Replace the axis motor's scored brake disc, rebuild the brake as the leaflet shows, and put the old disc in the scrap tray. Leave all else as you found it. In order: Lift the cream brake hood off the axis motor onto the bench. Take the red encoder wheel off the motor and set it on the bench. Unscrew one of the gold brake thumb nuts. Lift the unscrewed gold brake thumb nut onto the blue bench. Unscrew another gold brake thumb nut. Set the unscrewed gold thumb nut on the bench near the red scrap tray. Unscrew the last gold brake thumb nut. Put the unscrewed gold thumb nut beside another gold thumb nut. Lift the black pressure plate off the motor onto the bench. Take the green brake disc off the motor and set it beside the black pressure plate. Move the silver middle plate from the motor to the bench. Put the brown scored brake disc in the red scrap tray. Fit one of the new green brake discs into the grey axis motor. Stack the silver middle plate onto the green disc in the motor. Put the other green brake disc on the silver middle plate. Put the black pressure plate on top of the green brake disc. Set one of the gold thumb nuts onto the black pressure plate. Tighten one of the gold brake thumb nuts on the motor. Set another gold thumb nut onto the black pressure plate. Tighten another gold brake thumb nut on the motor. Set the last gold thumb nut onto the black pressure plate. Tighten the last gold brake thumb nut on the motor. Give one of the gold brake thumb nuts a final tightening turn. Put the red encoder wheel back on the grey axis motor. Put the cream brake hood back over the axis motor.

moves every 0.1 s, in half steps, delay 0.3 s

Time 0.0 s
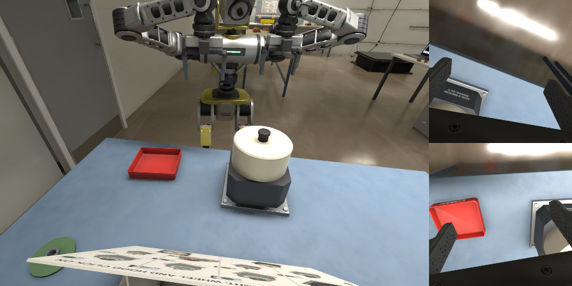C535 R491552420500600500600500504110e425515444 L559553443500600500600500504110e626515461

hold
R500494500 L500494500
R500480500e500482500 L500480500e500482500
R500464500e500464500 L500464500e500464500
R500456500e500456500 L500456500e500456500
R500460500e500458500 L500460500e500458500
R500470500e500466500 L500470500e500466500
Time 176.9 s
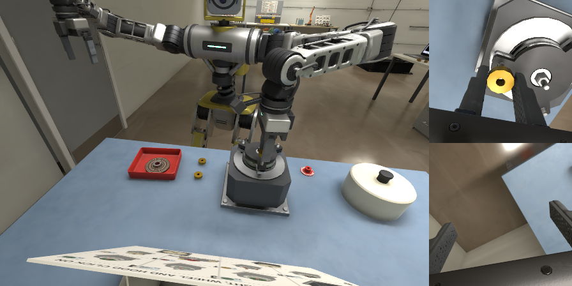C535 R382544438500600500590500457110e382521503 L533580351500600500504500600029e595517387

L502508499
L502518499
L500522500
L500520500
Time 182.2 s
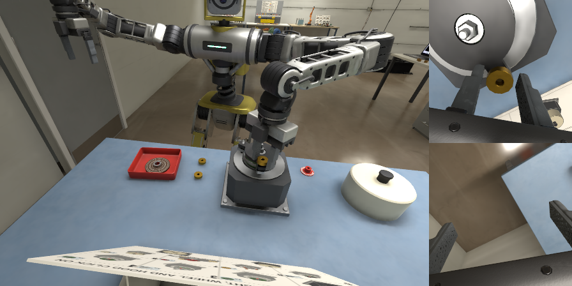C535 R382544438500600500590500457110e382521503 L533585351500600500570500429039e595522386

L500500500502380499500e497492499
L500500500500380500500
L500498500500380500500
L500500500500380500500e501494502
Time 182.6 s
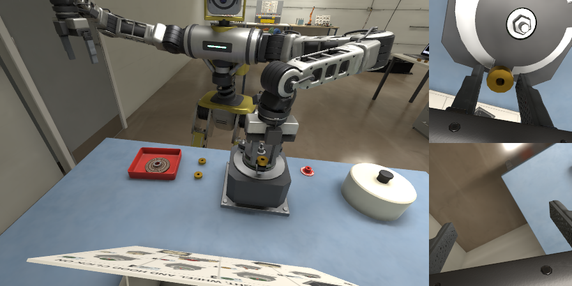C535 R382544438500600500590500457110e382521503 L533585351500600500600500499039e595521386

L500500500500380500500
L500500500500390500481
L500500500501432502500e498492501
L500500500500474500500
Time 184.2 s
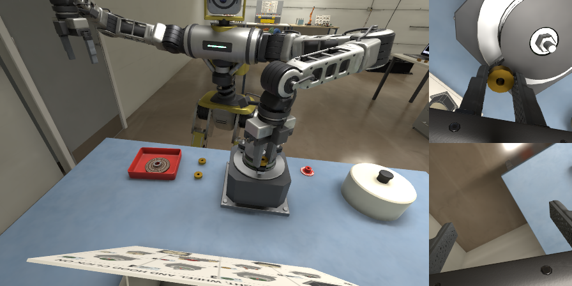C535 R382544438500600500590500457110e382520503 L533585351500600500592500538029e595520386

L500500500500620500500e500500500
L502500499500618500500
L502500499500618500500
L502500499500620500500
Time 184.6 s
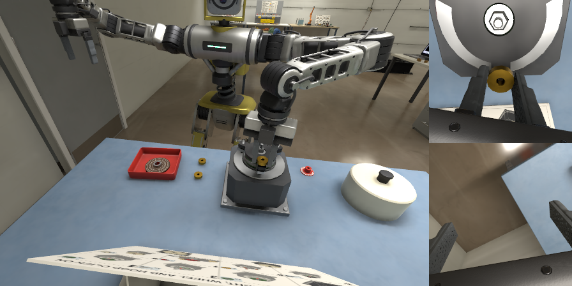C535 R382544438500600500590500457110e382521503 L532585351500600500587500451029e595521386

L502500499498620501500e504500502
L502500499498620501500
L502500499500620500500
L502500499499618498500
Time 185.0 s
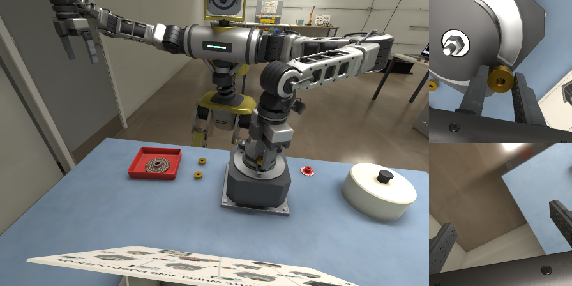C535 R382544438500600500590500457110e382521503 L532585351500600500516500401029e595522386

L502500499497618499500e500500500
L502500499498620501500
L502500499498620501500
L502500499498620501500e500500500
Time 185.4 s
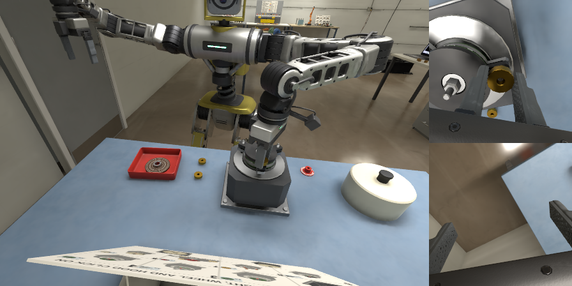C535 R382544438500600500590500457110e382521503 L532585351500600501433500425029e596523386

L502500499498620501500
L502500499498620501500
L502500499498610501515
L502500499498570501510
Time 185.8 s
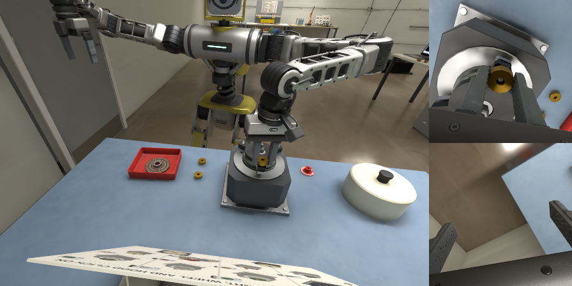C535 R382544438500600500590500457110e382521503 L532585351500600501400500495029e596524386

hold
Le497492499
L498500501500492500500
L497498499500450500500
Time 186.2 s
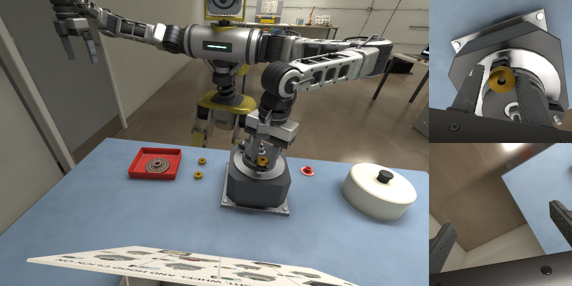C535 R382544438500600500590500457110e382521503 L533585351500600500424500565039e596525386

L500500500500406500500
L500502500500384500500e500498500
L500500500501380502500
L500500500501380502500e497492499
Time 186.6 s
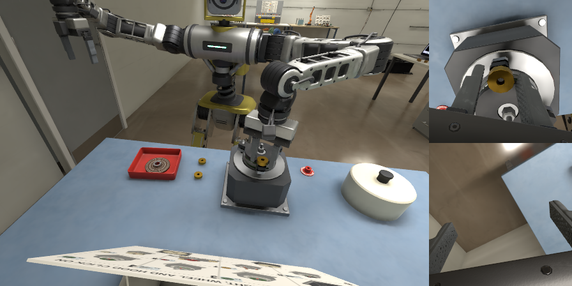C535 R382544438500600500590500457110e382521503 L533585351500600500410500544039e596524386

L500500500502380499500
L500498500502382499500
L500500500500382500500
L500500500500380500500e501494502
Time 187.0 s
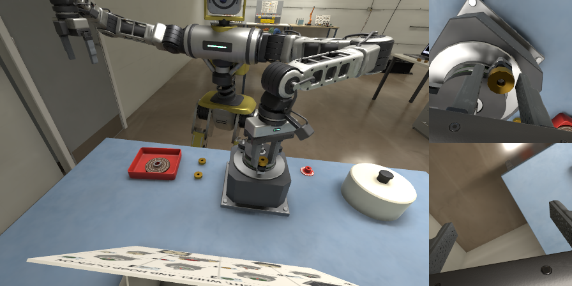C535 R382544438500600500590500457110e382521503 L533585351499600500410499457039e596523386

L500500500500380500500
L500500500502380499500
L500500500503380501500e497494499
L500500500500382500500
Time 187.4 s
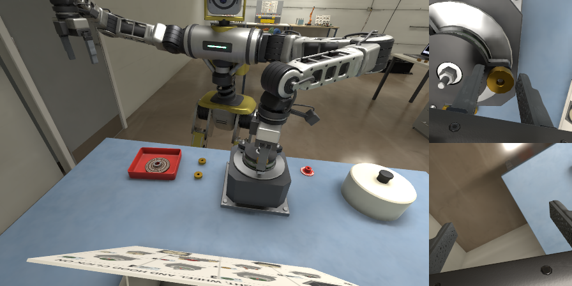C535 R382544438500600500590500457110e382521503 L533585351500600500477500403039e596523386

L500500500500382500500
L498500501500380500500e500496500
L500500500500380500500
L500500500501382502500
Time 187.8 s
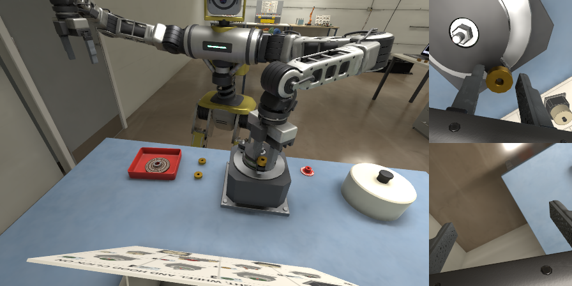C535 R382544438500600500590500457110e382521503 L533585351500600500561500421039e595522386

L500500500501380502500e497496499
L500500500500380500500
L500500500500380500500e498490501
L500500500503380501500
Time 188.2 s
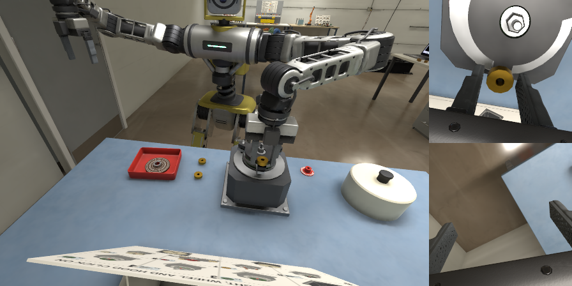C535 R382544438500600500590500457110e382520503 L533585351500600500599500488039e595522386

L500498500501382502500
L500500500500382500500e501494502
L500502500500388500481
L500500500500430500500
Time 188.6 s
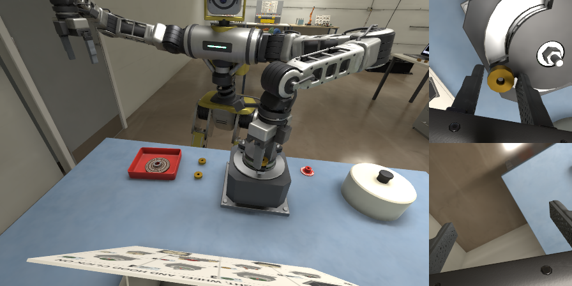C535 R382544438500600500590500457110e382521503 L533585351499600500563500578039e595520386

L500500500502476499500
L500500500500496500500
hold
hold
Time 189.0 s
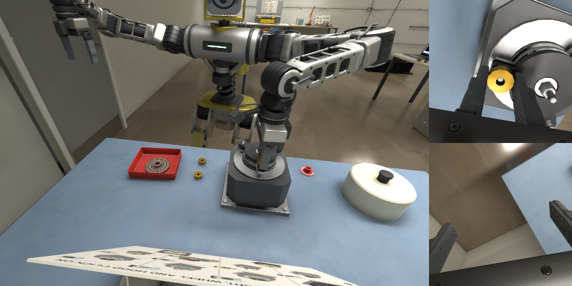C535 R382544438500600500590500457110e382521503 L533585351500600500504500600029e595519386

L500500500500550500500
L500500500500600500500e500500500
L500500500500618500500
L500500500500620500500
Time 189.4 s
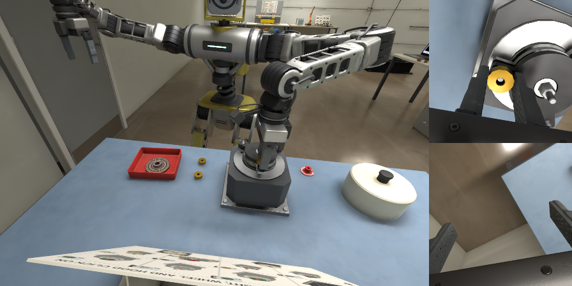C535 R382544438500600500590500457110e382521503 L533585351500600500508500600028e595519386

L500500500498620501500e503506501
L500500500498620501500
L500500500498620501500
L500500500498620501500e500502500
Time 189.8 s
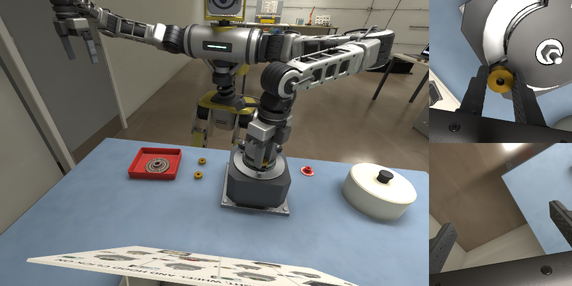C535 R382544438500600500590500457110e382521503 L533585351500600501582500557028e595520386

L500500500498618501500
L500500500500618500500
L502500499500620500500e500500500
L502500499500620500500
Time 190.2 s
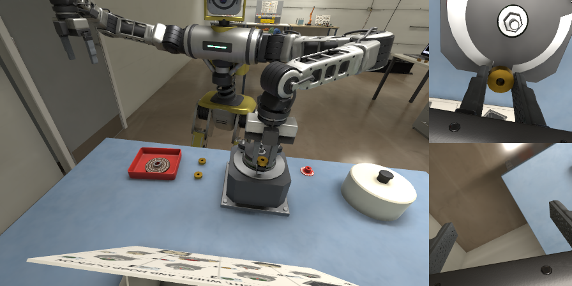C535 R382544438500600500590500457110e382521503 L532585351500600500598500483028e595521386

L502500499500620500500
L502500499498620501500
L502500499498620501500e500500500
L502500499498618501500
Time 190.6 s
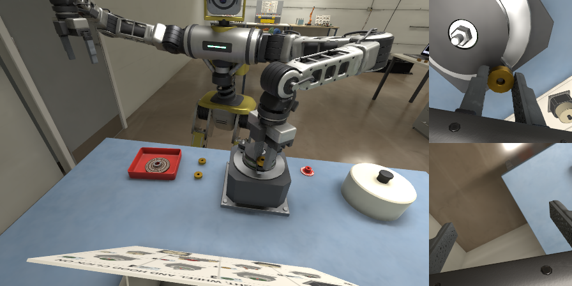C535 R381544438500600500590500457110e382521503 L532585351500600500538501408028e595522386

L502500499497618499500
L502500499497620499500e500500500
L502500499498620501500
L502500499498620501500
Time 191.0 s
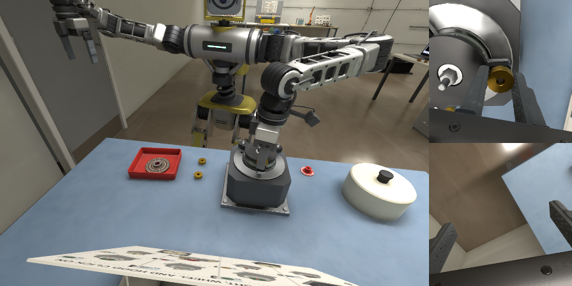C535 R381544438500600500590500457110e382521503 L532585351499600501452500412028e596523386

L502500499498620501500
L502500499498620501500e504500502
L502500499498618501500
L502500499498610501514
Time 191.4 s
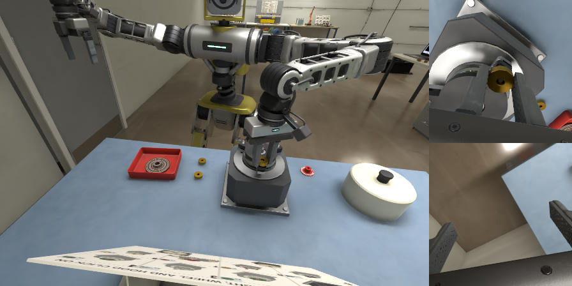C535 R381544438500600500590500457110e382521503 L532585351500600501401500484028e595524386

L502500499498570501511
hold
L498500501500504500500
L498500501500492500500
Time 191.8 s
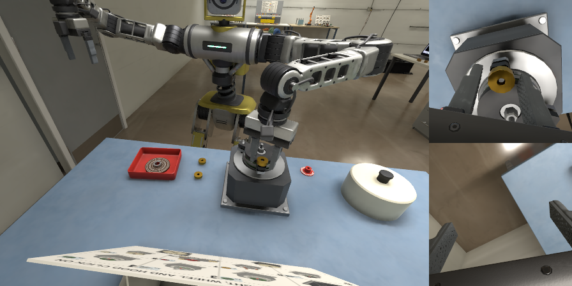C535 R382544438500600500590500457110e382521503 L533585351500600500421500561042e596525386

L500500500500450500500e497492499
L500500500501408502500
L499500498501388502500
L500502500502382499500e496498498
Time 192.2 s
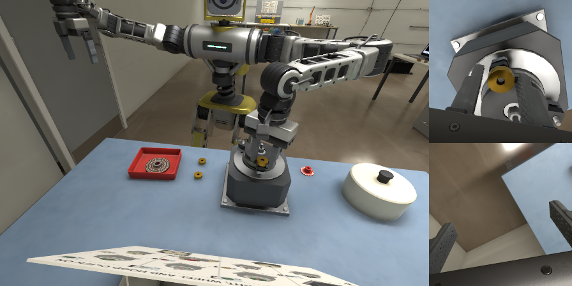C535 R382544438500600500590500457110e382521503 L533585351500600500419500559039e596525386

L500500500502382499500
L500498500500382500500e501492502
L500500500500382500500
L500500500500382500500
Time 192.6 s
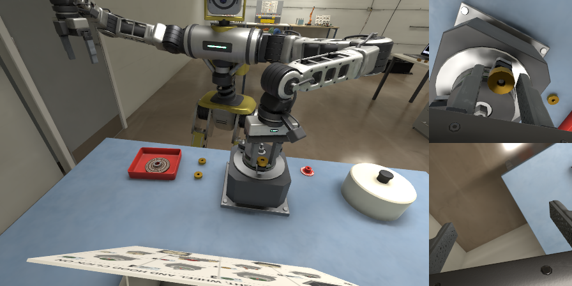C535 R382544438500600500590500457110e382521503 L533585351500600500400500491039e596524386

L500500500502382499500e497494499
L500500500502382499500
L500500500500384500500
L500500500500384500500
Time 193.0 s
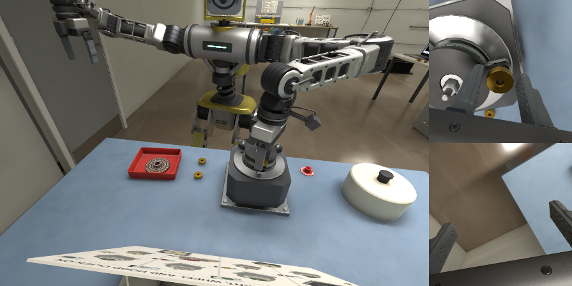C535 R382544438500600500590500457110e382521503 L533585351500600500454500411039e596523386

L500500500500382500500e497492499
L500500500500382500500
L498500501501382502500
L500500500501382502500e501494502
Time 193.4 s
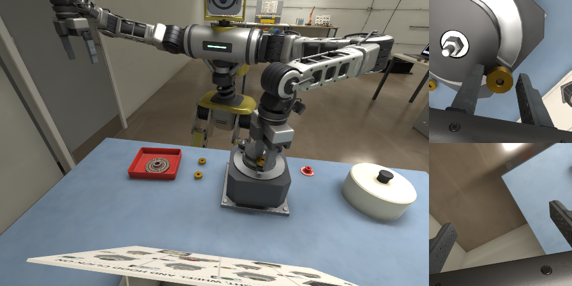C535 R382544438500600500590500457110e382521503 L533585351500600500528500404039e596523386

L500500500502382499500
L500498500502392499480
L500500500500432500500
hold
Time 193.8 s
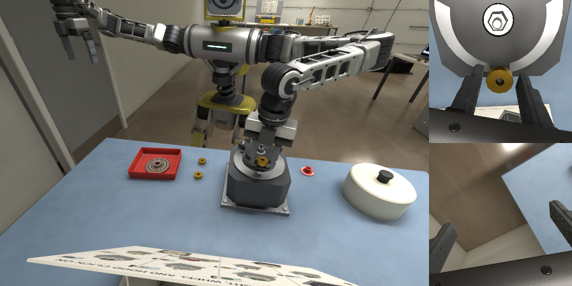C535 R382544438500600500590500457110e382521503 L533585351499600500596501472039e596521386

L500500500500496500500
hold
hold
L502500499500546500500
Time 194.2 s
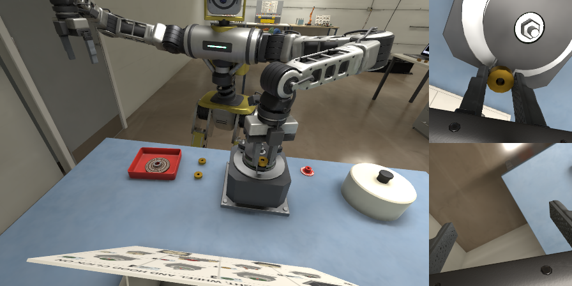C535 R382544438500600500590500457110e382521503 L532585351500600500599500513029e595521386

L502500499500590500500e500500500
L502500499500606500500
L500500500500606500500
L502500499498606501500e500500500
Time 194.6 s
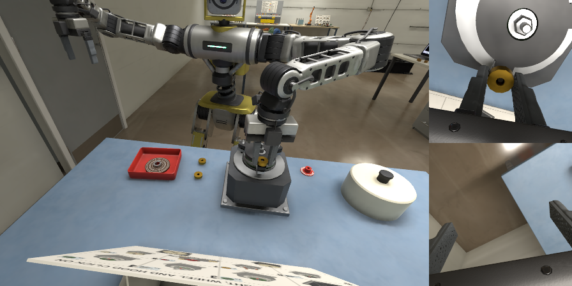C535 R382544438500600500590500457110e382521503 L532585351500600500599500490029e595521386

L502502499498608501500
L502502499500608500500
L502502499500608500500
L502502499500606500500e500500500
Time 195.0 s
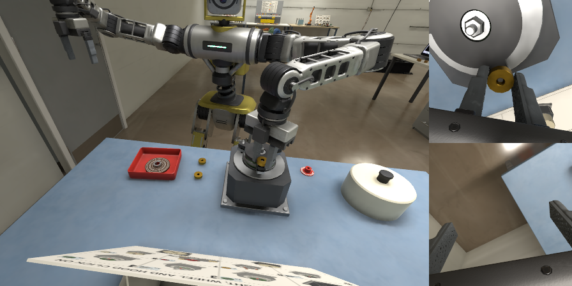C535 R381544438500600500590500457110e382521503 L532585351499600500562500422029e595522386

L502502499499606498500
L502502499497608499500
L502502499498608501500
L502502499498608501500e500500500
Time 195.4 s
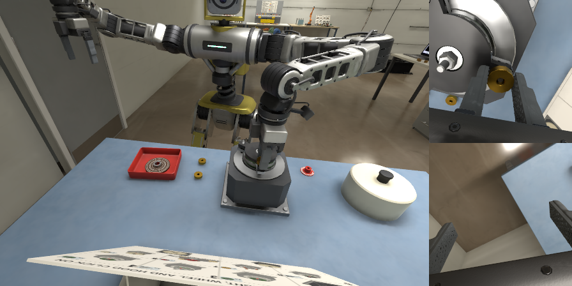C535 R382544438500600500590500457110e382521503 L532585351499600501497501400029e595523386

L502502499498608501500
L502502499498606501500
L502502499498606501500
L502502499498608501500e500500500
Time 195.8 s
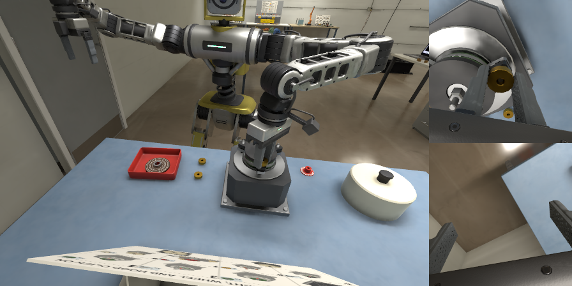C535 R381544438500600500590500457110e382521503 L532585351500600501419500441029e596523386

L502502499498600501500
L502502499498562501500
L502502499500522500500
L502502499500504500500
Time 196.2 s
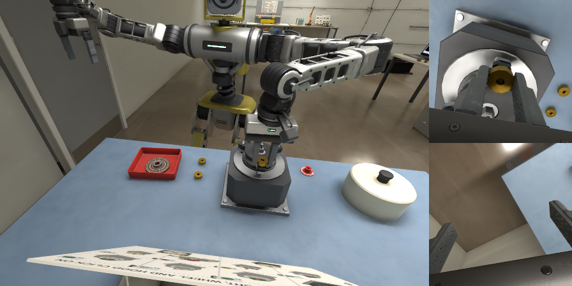C535 R381544438500600500590500457110e382520503 L532585351500600500401500517029e596524386

hold
L502502499500500500516
hold
L500500500
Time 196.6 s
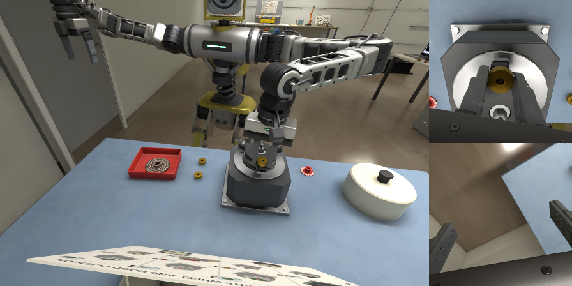C535 R381544438500600500590500457110e382520503 L533585351500600500406500535029e596524386

hold
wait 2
L500466500
L496434500500494500500
L477434512500466500500e486468497
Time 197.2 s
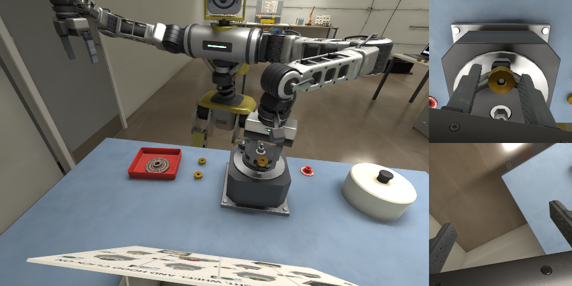C535 R382544438500600500590500457110e382520503 L533585351500600500406500535045e596524386

L456454524500436500500e476468492
L443476530500418500500
L438492533502410499500
L436500534503406501500
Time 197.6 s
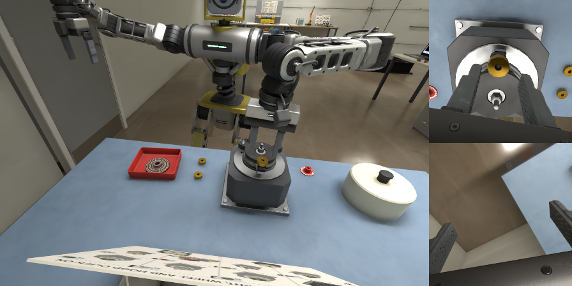C535 R382544438500600500590500457110e382521503 L532576351499600500405499530045e595520386

L438502533500406500500e454484484
L438504533500406500500e454478487
L438504533501406502500
L438508533501406502500
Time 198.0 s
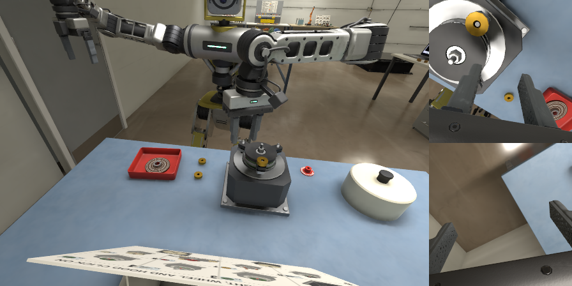C535 R382544438500600500590500457110e382521503 L518572359500600500408500461045e586517382

L440514532500406500500
L445524529502404499500e449492490
L453534523501404502500e452496493
L461544521501406502500e462506493
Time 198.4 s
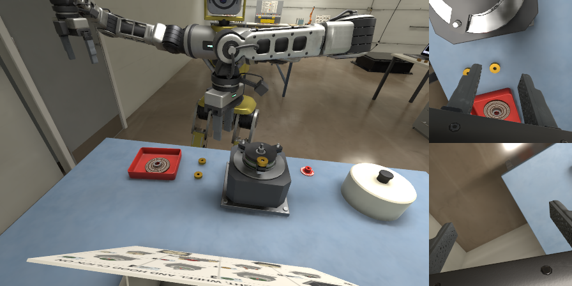C535 R382544438500600500590500457110e382521503 L504573367499600500455500411045e576513380

L469554518501408502500e462512493
L473560513500406500500e465514494
L475568514500408500500e467522493
L479584511500420500500e468534492
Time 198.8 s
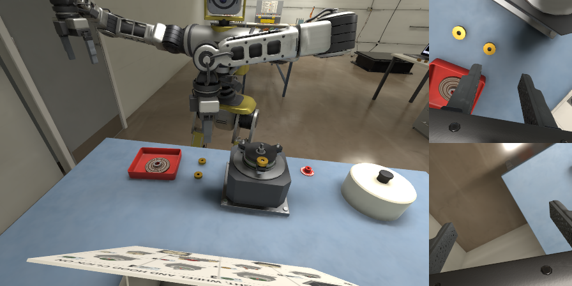C535 R382544438500600500590500457110e382521503 L495579372500600500516500401045e565513378

L484594508501436502500e468544492
L493594504501464502500e477546494
L498580501500488500500e483538496
L500546500e492524498
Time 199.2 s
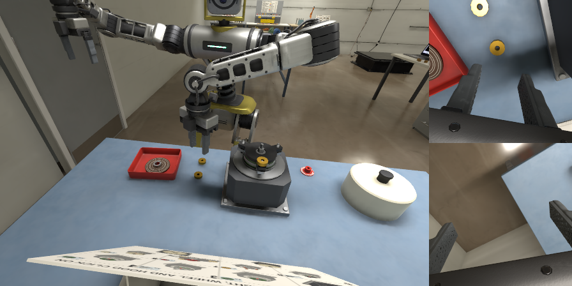C535 R382544438500600500590500457110e382521503 L489596376500600500579500438045e557518377

L500514500
hold
hold
L500520500
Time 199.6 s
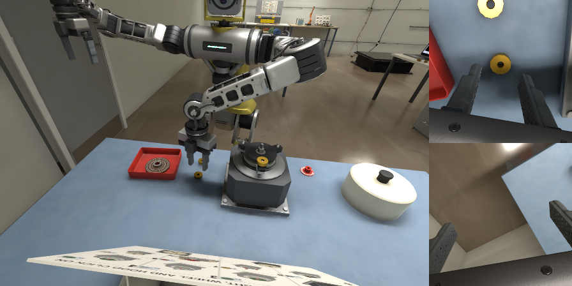C535 R382544438500600500590500457110e382521503 L488612376500600501588500452045e553526376

L499538498
L499540498
L499530498
L500528500
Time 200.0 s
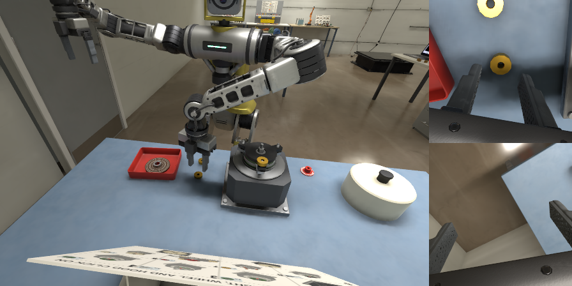C535 R382544438500600500590500457110e382521503 L488614376500600500588500452045e553527376

L500526500498498501500
L500516500
L500504500500500500500
L500500500
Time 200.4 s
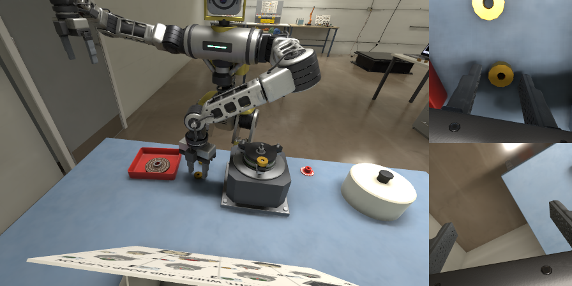C535 R382544438500600500590500457110e382521503 L487621376500600500588500452045e551532376

hold
L500500500500500500475
hold
hold
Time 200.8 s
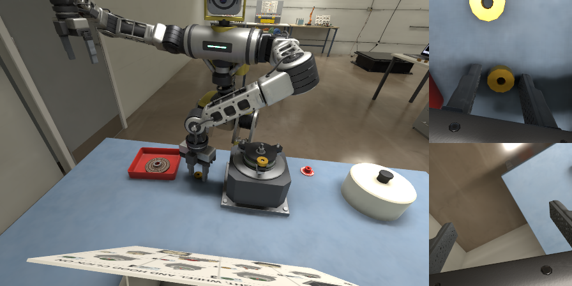C535 R382544438500600500590500457110e382521503 L487623376500600500588500452045e551533376

hold
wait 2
L500468500
L500436500e512460500
L500424500e513450501
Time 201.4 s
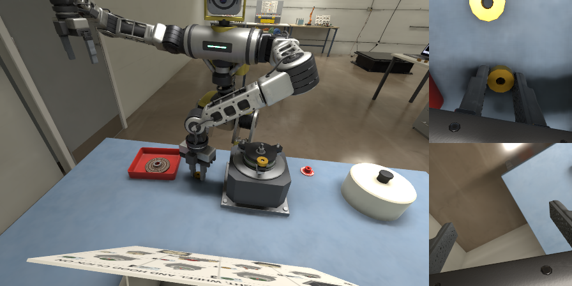C535 R382544438500600500590500457110e382521503 L487623376500600500588500452029e551533376

L500430500
L500458500
L500486500
hold
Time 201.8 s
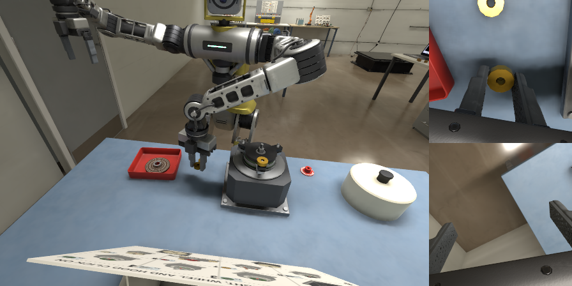C535 R382544438500600500590500457110e382521503 L487611376499600500588500452029e553526376

hold
L502464499500498500500
L504426500500490500500
L516404499500468500500e530446509
L531400499500444500500e540440514
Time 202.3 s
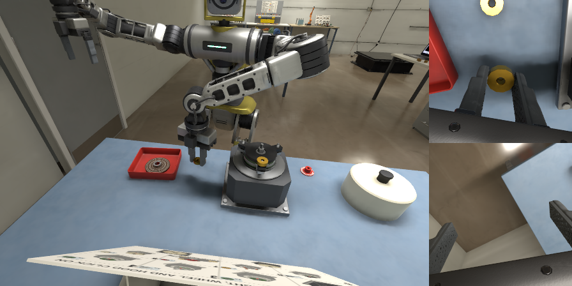C535 R382544438500600500590500457110e382521503 L488607376500600500588500452029e554524376

L544400498500426500500e555440519
L556408497502416499500e565448522
L577434498503414501500e580462527
L598460496502414499500e594478532
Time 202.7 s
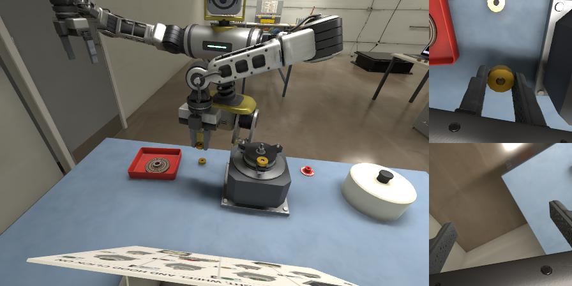C535 R382544438500600500590500457110e382521503 L491588376499600499597500474029e561513378

L608480494502416499500e599492536
L610492493502418499500e601502542
L611498495502418499500
L611502495502416499500
